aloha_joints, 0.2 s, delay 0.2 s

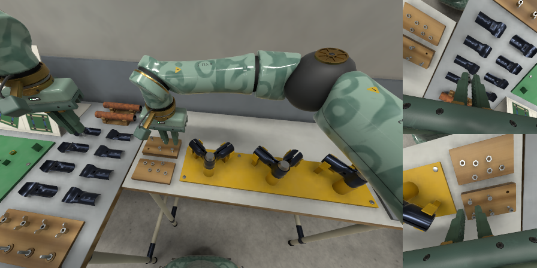R joints 104 -5 -98 78 -117 100 -120, 462 95 74, 2 -1 -100, 13 99 -1, 20. L joints 122 67 -101 118 -117 116 -160, 430 317 166, 0 0 -100, -15 99 0, 9. Torso joints 270. Base. Head 0 50. Camera 172 1 451, 64 0 -77, 0 -100 0
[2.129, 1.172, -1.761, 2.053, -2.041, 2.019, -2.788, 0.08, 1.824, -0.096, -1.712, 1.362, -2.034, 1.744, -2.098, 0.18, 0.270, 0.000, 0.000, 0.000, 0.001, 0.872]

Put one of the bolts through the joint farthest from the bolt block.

[2.128, 1.172, -1.760, 2.053, -2.041, 2.019, -2.788, 0.00, 1.819, -0.094, -1.713, 1.365, -2.037, 1.738, -2.094, 0.18, 0.271, 0.000, 0.000, 0.000, 0.002, 0.872]
